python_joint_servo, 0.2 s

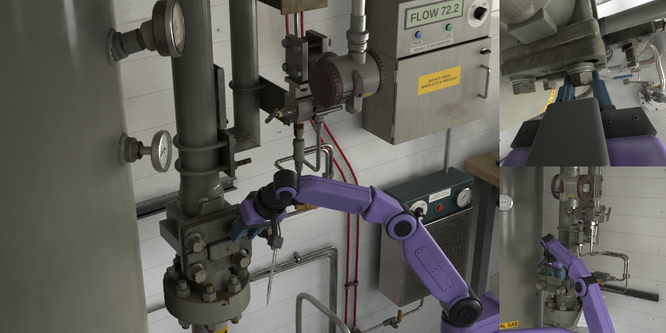R joints -43 19 29 41 -30 87 68, 583 189 1309, 52 -31 -79, -69 -70 -19, 31. Camera 150 1709 2285, 23 -86 -46, -97 -25 -3
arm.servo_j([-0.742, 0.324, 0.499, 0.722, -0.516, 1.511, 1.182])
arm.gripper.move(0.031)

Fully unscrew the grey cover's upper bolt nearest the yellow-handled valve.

arm.servo_j([-0.730, 0.309, 0.537, 0.693, -0.528, 1.566, 1.158])
arm.gripper.move(0.000)
